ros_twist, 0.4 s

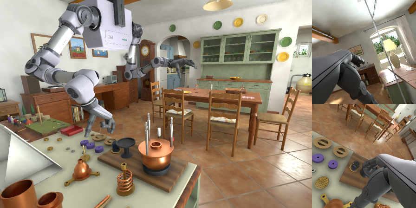R 291 -372 182, -9 -16 -98, 18 97 -17, 96, tips 15 -9 124, 26 102 125, 5 102 125, -11 40 66, -27 37 59. L 457 249 426, 66 -26 -71, -75 -13 -65, 96, tips 15 12 123, 26 -105 124, 5 -106 125, -16 -106 122, -40 -102 103. Base. Camera 836 -771 467, -51 83 -25, 85 52 -1

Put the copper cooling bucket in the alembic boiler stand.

right_twist: {linear: {x: 0.084, y: -0.030, z: 0.038}, angular: {x: -0.16, y: -0.01, z: -1.01}}
right_gripper: {position: 0.096}
right_thumb: {thumb_x: 0.000, thumb_y: 0.000, thumb_z: 0.000}
right_index: {index_x: 0.000, index_y: 0.000, index_z: 0.000}
right_middle: {middle_x: 0.000, middle_y: 0.000, middle_z: 0.000}
right_ring: {ring_x: 0.000, ring_y: 0.000, ring_z: 0.000}
right_little: {little_x: 0.000, little_y: 0.000, little_z: 0.000}
left_twist: {linear: {x: 0.000, y: 0.000, z: 0.000}, angular: {x: 0.00, y: 0.00, z: 0.00}}
left_gripper: {position: 0.096}
left_thumb: {thumb_x: 0.000, thumb_y: 0.000, thumb_z: 0.000}
left_index: {index_x: 0.000, index_y: 0.000, index_z: 0.000}
left_middle: {middle_x: 0.000, middle_y: 0.000, middle_z: 0.000}
left_ring: {ring_x: 0.000, ring_y: 0.000, ring_z: 0.000}
left_little: {little_x: 0.000, little_y: 0.000, little_z: 0.000}
cmd_vel: {linear: {x: 0.000, y: 0.000}, angular: {z: 0.000}}
